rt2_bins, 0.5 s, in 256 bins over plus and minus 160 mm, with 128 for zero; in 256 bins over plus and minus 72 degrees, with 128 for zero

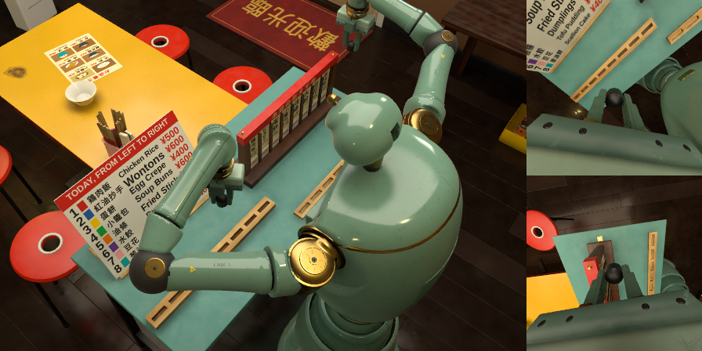R 445 -543 1082, -1 0 -100, -100 -8 1, 29. L 360 191 1110, 1 0 -100, -84 -55 -1, 29. Base. Camera -137 659 2119, 37 -47 -80, -78 -62 1

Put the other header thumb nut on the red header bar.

0 128 128 128 128 128 128 212 128 128 128 128 128 128 255 128 92 128
